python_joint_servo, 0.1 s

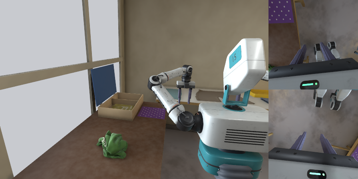R joints 140 33 -113 94 -49 95 -126, 417 -164 228, 0 0 -100, 0 100 0, 60. L joints 130 38 -100 95 -57 103 -122, 417 181 228, 0 0 -100, 0 -100 0, 60. Torso joints 203. Base. Camera -712 418 631, 95 14 -27, 14 -99 0
right.servo_j([2.444, 0.577, -1.980, 1.641, -0.863, 1.655, -2.204])
right.gripper.move(0.060)
left.servo_j([2.276, 0.667, -1.748, 1.652, -0.993, 1.789, -2.137])
left.gripper.move(0.060)
torso.move(0.203)
base.move(0.000, 0.000, 0.000)

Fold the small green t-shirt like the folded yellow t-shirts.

right.servo_j([2.443, 0.577, -1.980, 1.640, -0.863, 1.655, -2.205])
left.servo_j([2.275, 0.665, -1.748, 1.651, -0.993, 1.790, -2.137])
base.move(0.007, 0.001, 0.069)
